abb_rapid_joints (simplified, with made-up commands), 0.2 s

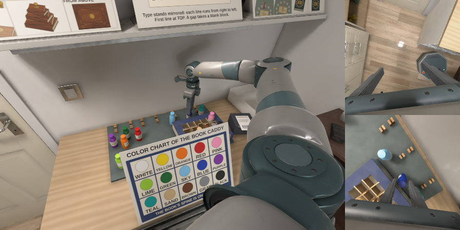R joints 77 74 -93 81 -91 74 -13, 542 -637 92, 0 0 -100, 34 -94 0, 40. L joints -3 108 5 112 107 -85 23, 436 545 332, 0 0 -100, 0 -100 0, 128. Torso joints 825. Base. Head -45 42. Camera 113 -59 697, 52 -53 -67, -71 -71 0
T_ROB_R: MoveAbsJ [77.2,74.1,-93.2,80.6,-90.9,74.1,-13.3], v10, fine, tool0;
T_ROB_R: g_MoveTo 39.8;
T_ROB_L: MoveAbsJ [-3.2,107.9,5.2,112.1,107.3,-84.9,22.6], v10, fine, tool0;
T_ROB_L: g_MoveTo 128.0;
Set_torso [824.5];
Set_base [0.0,0.0,0.0];
Set_head [-45.0,41.9];

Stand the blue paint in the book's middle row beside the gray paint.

T_ROB_R: MoveAbsJ [77.2,74.1,-93.2,80.5,-90.9,74.2,-13.9], v20, fine, tool0;
T_ROB_R: g_MoveTo 0.0;
T_ROB_L: MoveAbsJ [-3.3,107.9,5.2,112.1,107.3,-84.8,22.6], v10, fine, tool0;
Set_base [0.1,0.0,0.0];
